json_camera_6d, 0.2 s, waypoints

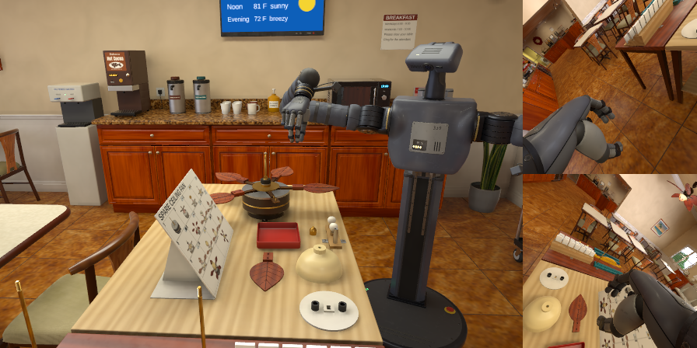R 117 -116 1156, -6 98 16, -43 12 -89, 44, tips 15 17 124, 24 76 126, 6 77 126, -10 41 66, -22 39 60. L 753 186 950, 1 95 32, 43 -29 86, 44, tips 15 -17 125, 24 -76 125, 6 -77 126, -10 -40 66, -22 -39 60. Base. Camera 1437, -1 -95 -32
{"right": {"position": [0.117, -0.116, 1.156], "rotation": [0.901, 0.124, -0.416, -0.430, 0.121, -0.895], "gripper": 0.044, "thumb": [0.015, 0.017, 0.124], "index": [0.024, 0.076, 0.126], "middle": [0.006, 0.077, 0.126], "ring": [-0.010, 0.041, 0.066], "little": [-0.022, 0.039, 0.060]}, "left": {"position": [0.753, 0.186, 0.950], "rotation": [-0.905, -0.123, 0.407, 0.425, -0.292, 0.856], "gripper": 0.044, "thumb": [0.015, -0.017, 0.125], "index": [0.024, -0.076, 0.125], "middle": [0.006, -0.077, 0.126], "ring": [-0.010, -0.040, 0.066], "little": [-0.022, -0.039, 0.060]}, "base": [0.000, 0.000, 0.000]}

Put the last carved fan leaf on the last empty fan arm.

{"right": {"position": [0.117, -0.116, 1.156], "rotation": [0.901, 0.126, -0.415, -0.430, 0.121, -0.895], "gripper": 0.044, "thumb": [0.016, 0.017, 0.125], "index": [0.024, 0.076, 0.126], "middle": [0.006, 0.076, 0.126], "ring": [-0.010, 0.041, 0.065], "little": [-0.021, 0.039, 0.060]}, "left": {"position": [0.753, 0.186, 0.951], "rotation": [-0.905, -0.121, 0.408, 0.425, -0.287, 0.859], "gripper": 0.044, "thumb": [0.016, -0.017, 0.125], "index": [0.024, -0.077, 0.125], "middle": [0.006, -0.077, 0.126], "ring": [-0.010, -0.040, 0.066], "little": [-0.021, -0.039, 0.059]}, "base": [0.000, 0.000, -0.115]}
